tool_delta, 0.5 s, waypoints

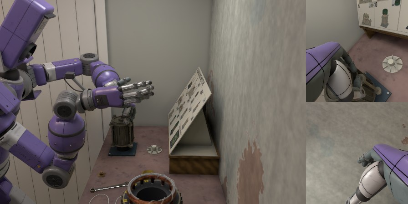R -49 258 861, 79 -17 59, 58 -10 -81, 96, tips 15 -12 123, 21 106 124, 4 106 125, -13 107 122. L -113 581 1277, 1 100 1, -41 1 -91, 7, tips 18 -31 106, 18 -63 108, 7 -43 74, -10 -40 66. Base. Camera 747, 0 35 94, 100 0 0

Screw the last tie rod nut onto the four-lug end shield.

R500500500500500500500t500500500 L500501505500500498495t500500500i501510500m499500499r500500500 B500500500
